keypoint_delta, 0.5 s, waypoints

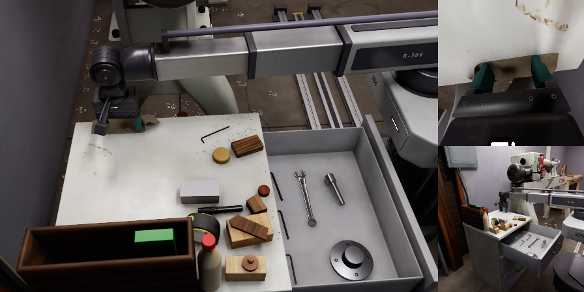R -238 749 681, 0 100 -1, -100 0 -7, 70. Base. Camera 1383, 0 77 63, 100 0 0

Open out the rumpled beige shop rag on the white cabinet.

R500501500499500501499500501
